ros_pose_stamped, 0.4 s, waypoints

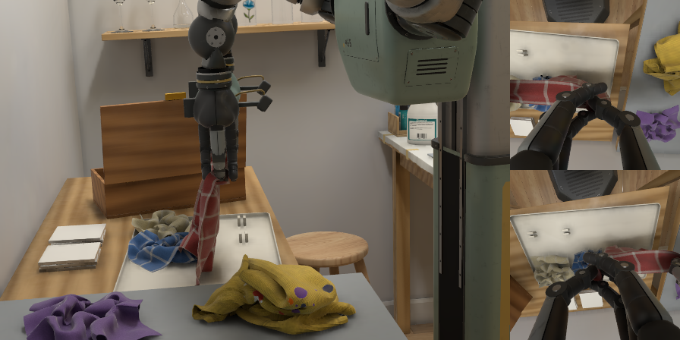R 405 -23 219, 2 2 -100, 17 98 2, 0, tips 0 -4 143, 23 -8 143, 0 12 149, -23 -8 143. L 438 130 208, -1 -2 -100, 17 98 -2, 0, tips 0 -2 142, 23 8 143, 0 -18 147, -23 2 143. Base. Camera 665 1471 511, -21 -95 -22, -97 22 -5
right_pose: {position: {x: 0.4049, y: -0.0234, z: 0.2185}, orientation: {x: 0.087, y: 0.996, z: 0.010, w: 0.008}}
right_gripper: {position: 0.0000}
right_thumb: {thumb_x: 0.0000, thumb_y: -0.0042, thumb_z: 0.1434}
right_index: {index_x: 0.0230, index_y: -0.0076, index_z: 0.1427}
right_middle: {middle_x: 0.0000, middle_y: 0.0120, middle_z: 0.1487}
right_ring: {ring_x: -0.0230, ring_y: -0.0078, ring_z: 0.1427}
left_pose: {position: {x: 0.4378, y: 0.1299, z: 0.2084}, orientation: {x: -0.086, y: -0.996, z: 0.010, w: 0.003}}
left_gripper: {position: 0.0000}
left_thumb: {thumb_x: 0.0000, thumb_y: -0.0016, thumb_z: 0.1419}
left_index: {index_x: 0.0230, index_y: 0.0079, index_z: 0.1430}
left_middle: {middle_x: 0.0000, middle_y: -0.0185, middle_z: 0.1469}
left_ring: {ring_x: -0.0230, ring_y: 0.0023, ring_z: 0.1430}
base: {forward: 0.0000, left: 0.0000, turn_left: 0.000}

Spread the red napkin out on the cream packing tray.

right_pose: {position: {x: 0.3957, y: -0.0216, z: 0.2746}, orientation: {x: 0.087, y: 0.996, z: 0.009, w: 0.006}}
right_thumb: {thumb_x: 0.0000, thumb_y: 0.0071, thumb_z: 0.1368}
right_index: {index_x: 0.0230, index_y: -0.0079, index_z: 0.1425}
right_middle: {middle_x: 0.0000, middle_y: -0.0037, middle_z: 0.1431}
right_ring: {ring_x: -0.0230, ring_y: -0.0078, ring_z: 0.1425}
left_pose: {position: {x: 0.4286, y: 0.1312, z: 0.2686}, orientation: {x: -0.086, y: -0.996, z: 0.010, w: 0.004}}
left_thumb: {thumb_x: 0.0000, thumb_y: -0.0091, thumb_z: 0.1371}
left_index: {index_x: 0.0230, index_y: 0.0082, index_z: 0.1429}
left_middle: {middle_x: 0.0000, middle_y: -0.0086, middle_z: 0.1443}
left_ring: {ring_x: -0.0230, ring_y: 0.0019, ring_z: 0.1432}
